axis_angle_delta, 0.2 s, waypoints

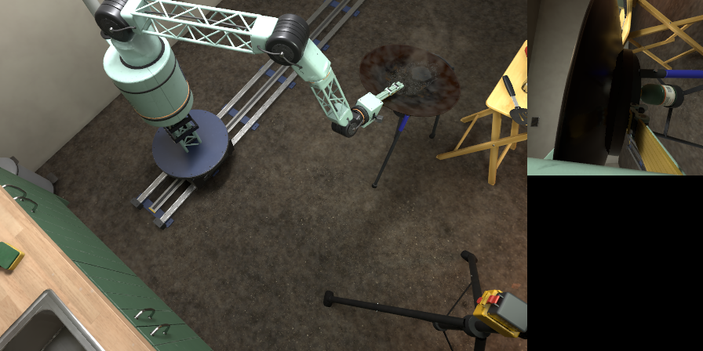R 847 -742 732, 98 2 -17, -17 0 -99, 32. Base. Camera -124 -1192 1981, 18 37 -91, 78 -61 -10

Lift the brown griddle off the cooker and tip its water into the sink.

position: -0.2 0.0 0.7; rotation: -0.03 -0.99 -0.11 1.4; gripper: 0.1
base: 0.0 0.0 0.0
